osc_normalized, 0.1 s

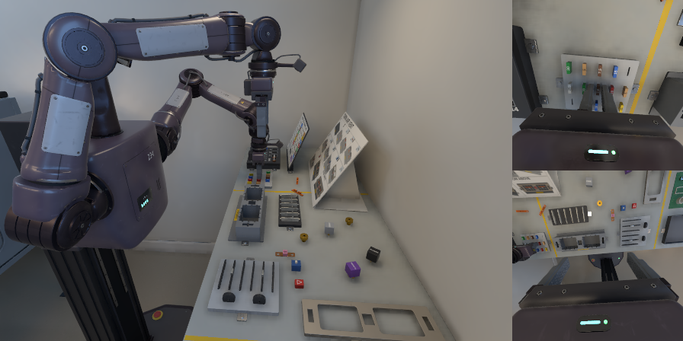R 437 80 355, 0 0 -100, 0 -100 0, 110. L 394 441 28, 0 0 -100, 0 -100 0, 14. Base. Camera 481 -571 536, -9 90 -43, 100 9 -2

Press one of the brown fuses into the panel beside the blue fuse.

[0.000, 0.000, 0.000, 0.000, 0.000, 0.000, -1.00, -0.001, -0.004, -0.001, 0.000, 0.000, 0.000, 0.99, 0.000, 0.000, 0.000]
